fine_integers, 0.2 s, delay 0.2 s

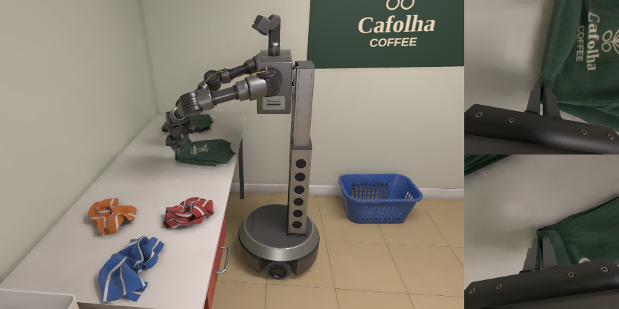R 618 -101 853, 13 -34 -93, -99 0 -14, 7. L 619 110 853, 13 -34 -93, -99 0 -14, 6. Base. Camera 31 1774 1723, 13 -88 -46, -99 -13 -4
61817,-10093,85330,20593,-21137,5104,706,61877,11016,85301,20542,-21173,5202,649,0,0,0

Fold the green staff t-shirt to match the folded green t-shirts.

62940,-10146,84164,20625,-21312,5573,3011,63025,10961,84167,20595,-21354,5563,3050,6,0,-1
